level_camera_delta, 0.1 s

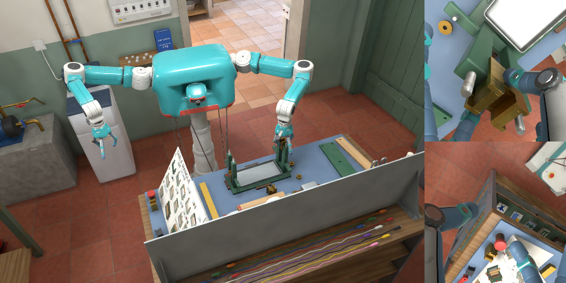R -591 1010 1125, 0 100 1, 100 0 10, 46, tips 0 -29 123, 96 0 109, 0 30 123, -96 0 109. L 258 1090 1149, 2 100 1, -95 2 -30, 24, tips 0 19 123, 75 0 122, 0 -18 122, -75 0 122. Base. Camera 1292, -6 67 74, 100 8 0

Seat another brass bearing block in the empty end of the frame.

R500500500500500500501i501500500m500500499r499500500 L490512497500500500485t500487494i500500500m500518491r500500500
